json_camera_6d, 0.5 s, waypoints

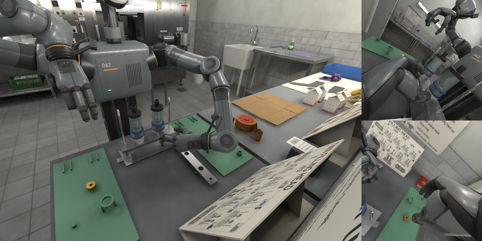R -264 -30 463, -3 84 54, 56 46 -68, 57, tips 17 10 124, 27 83 125, 6 83 125, -13 40 66. L -43 49 649, -61 -22 76, 78 -31 54, 52, tips 17 -13 124, 27 -82 125, 6 -81 125, -13 -40 66. Base. Camera 527, 4 -84 -55
{"right": {"position": [-0.264, -0.030, 0.463], "rotation": [0.826, -0.285, 0.486, 0.562, 0.463, -0.685], "gripper": 0.057, "thumb": [0.017, 0.010, 0.124], "index": [0.027, 0.083, 0.125], "middle": [0.006, 0.083, 0.125], "ring": [-0.013, 0.040, 0.066]}, "left": {"position": [-0.043, 0.049, 0.649], "rotation": [-0.116, -0.923, -0.366, 0.781, -0.312, 0.541], "gripper": 0.052, "thumb": [0.017, -0.013, 0.124], "index": [0.027, -0.082, 0.125], "middle": [0.006, -0.081, 0.125], "ring": [-0.013, -0.040, 0.066]}, "base": [0.000, 0.000, 0.000]}

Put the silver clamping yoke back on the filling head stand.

{"right": {"position": [-0.296, 0.087, 0.460], "rotation": [0.826, -0.282, 0.488, 0.562, 0.461, -0.686], "gripper": 0.043, "thumb": [0.017, 0.017, 0.124], "index": [0.027, 0.076, 0.125], "middle": [0.006, 0.077, 0.125], "ring": [-0.013, 0.040, 0.066]}, "left": {"position": [-0.003, 0.069, 0.642], "rotation": [-0.372, -0.927, 0.047, 0.800, -0.295, 0.523], "gripper": 0.049, "thumb": [0.017, -0.014, 0.124], "index": [0.027, -0.080, 0.125], "middle": [0.006, -0.079, 0.124], "ring": [-0.013, -0.040, 0.066]}, "base": [0.000, 0.000, 0.000]}
